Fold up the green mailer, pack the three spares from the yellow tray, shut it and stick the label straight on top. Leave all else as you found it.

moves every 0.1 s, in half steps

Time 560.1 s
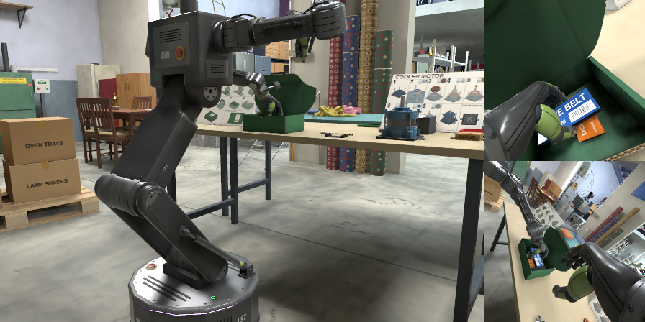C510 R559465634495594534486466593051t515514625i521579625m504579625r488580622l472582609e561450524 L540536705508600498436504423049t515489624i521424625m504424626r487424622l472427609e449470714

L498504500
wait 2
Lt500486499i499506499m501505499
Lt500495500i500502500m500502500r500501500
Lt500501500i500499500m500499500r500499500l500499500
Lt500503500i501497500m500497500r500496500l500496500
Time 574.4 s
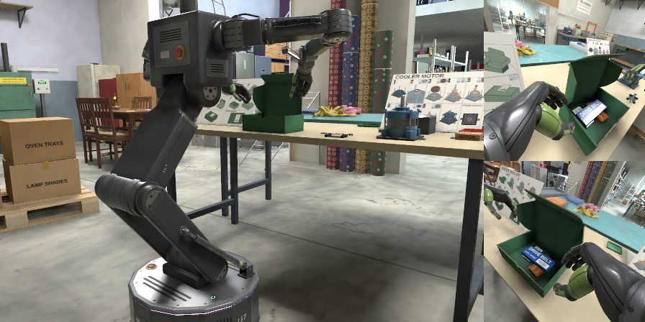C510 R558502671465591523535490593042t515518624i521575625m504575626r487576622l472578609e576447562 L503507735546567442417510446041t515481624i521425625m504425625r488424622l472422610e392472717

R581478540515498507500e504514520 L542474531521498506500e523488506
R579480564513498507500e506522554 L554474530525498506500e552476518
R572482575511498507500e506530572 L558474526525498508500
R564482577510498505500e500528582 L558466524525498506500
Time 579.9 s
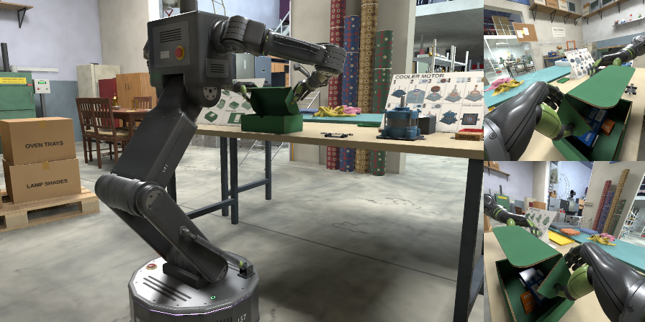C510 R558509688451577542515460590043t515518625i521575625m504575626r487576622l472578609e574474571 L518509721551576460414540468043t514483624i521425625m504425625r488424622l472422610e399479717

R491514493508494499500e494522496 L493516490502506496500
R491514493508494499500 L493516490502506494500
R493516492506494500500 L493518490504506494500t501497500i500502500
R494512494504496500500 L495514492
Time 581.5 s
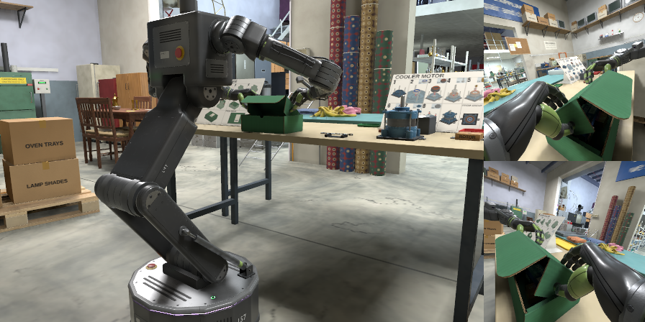C510 R556517684447571546504448585042t515519624i521576626m504576626r487576622l472578609e569487569 L515517718555571456417552480041t515480624i521425625m504424625r488424622l472422610e398491711

R500502498i499498500
hold
Ri499498500m500500499 Lt500499500
R502496498t500495500i499504500m500505499r500505500l500506500
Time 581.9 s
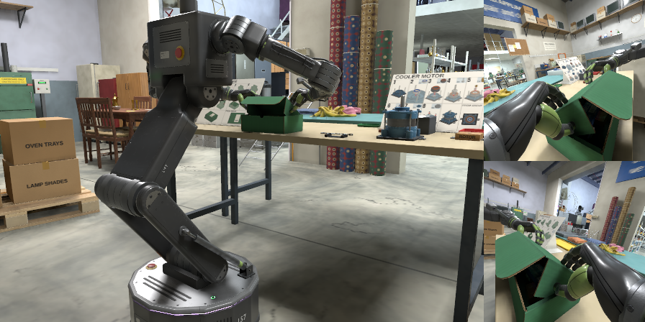C510 R556517684447571546504448585042t515519624i521575626m504576625r487576622l472578609e569487569 L515517718555571456417552480041t516481624i521425625m504424625r488424622l472422610e398491711

R516486495t500485500i500513500m500515499r500513500l501511500
R525472490496502498500t500483500i500514500m500512500 Lt500499500
R511456489487510493500t500491500i501508499r500507500
R487448491479516490500t500499500l500502500
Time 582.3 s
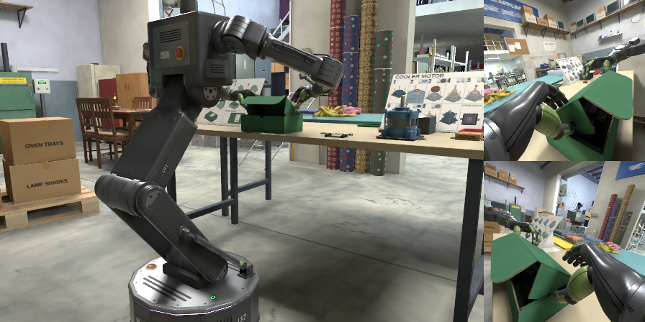C510 R559512683450575544505452587070t515504624i521589626m504589625r487589622l473589609e571481567 L515517718555571456417552480042t516481624i521425625m504424625r488424622l472422610e398491711

R473450492477518490500 Lt499499500
R471458494479516490500e524390502 Li500502500
R470462496479516492500e517390511
R469462494479516492500e509400517
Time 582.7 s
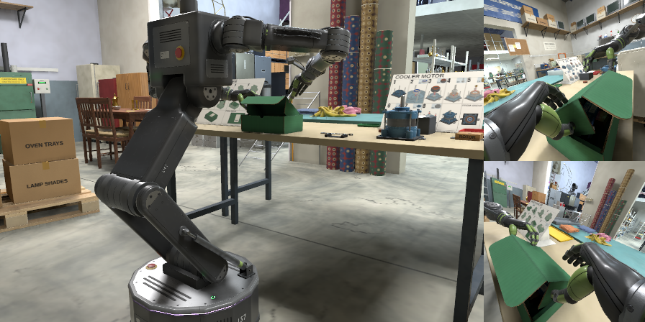C510 R554504681462585537514466593069t515505624i521589625m504589625r487589622l473589609e576458567 L515517718555571456417552480042t515481624i521425626m504424625r488424622l472422610e398491711

R467462492479514492500e502426520 Li500503500
R469460494477516490500e500450520 Lt500500501
R466464499475520490500
R455470510471524486500
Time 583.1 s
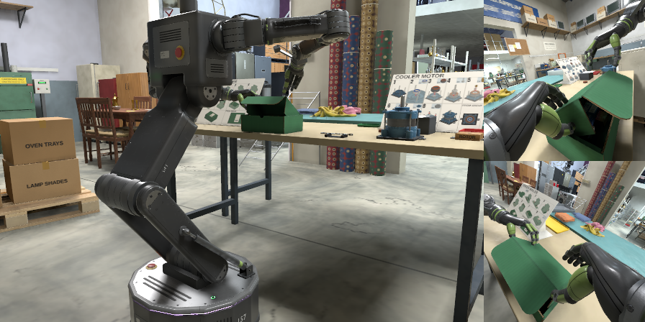C510 R548496680472592526524480595069t515505624i521589625m504589625r487589622l473589609e576446571 L515517718555571456417552480042t515482625i521425626m504424625r488424622l472422610e398491711

R442482523467526485500 Lt500499499
R433496535465528483500
R431508539463528483500e459450640
R435512539467526485500e446456633 Lt501500500
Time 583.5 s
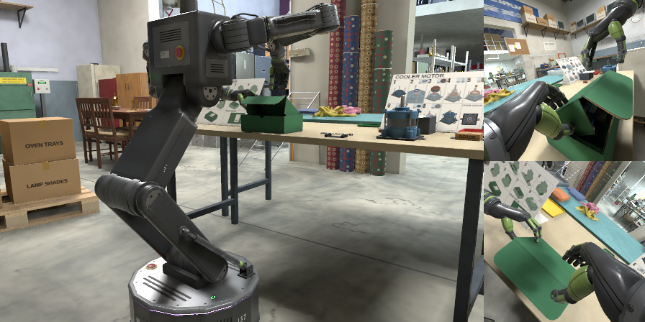C510 R535495686488599505542500591069t515505624i521589625m504589625r487589622l473589609e571436596 L515517719555571456417552480042t515482624i521425626m504424625r488424622l472422610e398491711

R444516532471522486500 Li500502499
R465526517481514491500
R484532503492506497500
R498536496
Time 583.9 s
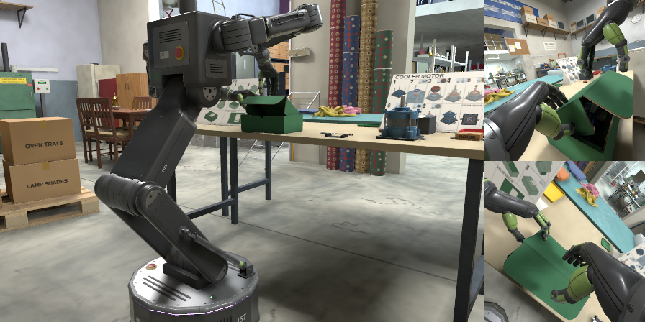C510 R527501691495599491552510585069t515505624i521589625m504589625r487589622l473589609e563433613 L515518719555571456417552480043t515482624i521424625m504424625r488424622l472422610e398491711

R500534496
R498520496 Lt501499500
Li499503500
hold
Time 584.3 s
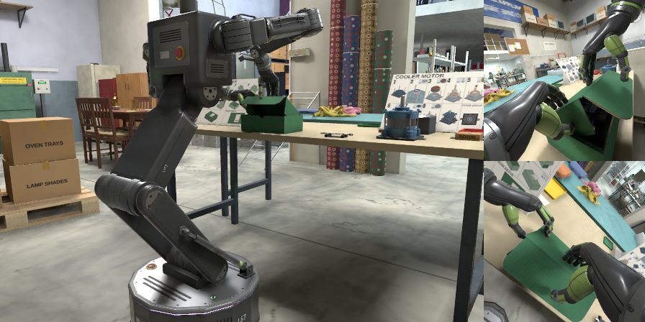C510 R527506690495599491552510585069t515505624i521589625m504589625r487589622l473589609e563436614 L515518719555571456417552480042t515482624i521425625m504424625r488424622l472422610e398491711

Ri500499501
Rm500499501 L500496500t501507500i500494500m500493500r500493500l500492500
L493486515t501510500i500491500m500491500r500491500l501493500
Rm500499500 L488474529504502502500t501511500i500490500m500493500l500494500
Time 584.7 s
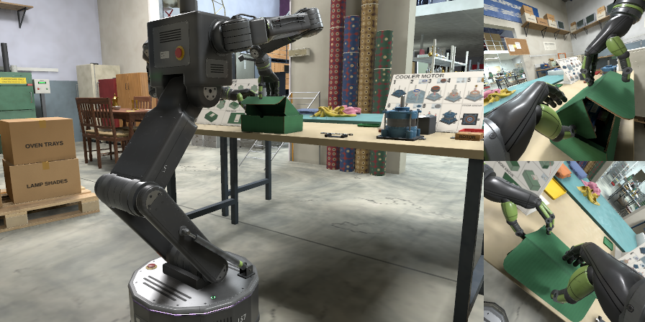C510 R527505690495600492552510585068t515505624i521588626m504589626r487589622l473589609e563436614 L514516721555571456417552481057t516489624i521418625m504417625r488416622l473415610e398491711

L497472536516508505500t500505500i500495500l500497500e515472519
L511474535529512506500t499500500i500499500e532468524
L522478530537516507500
L526480528541520509500
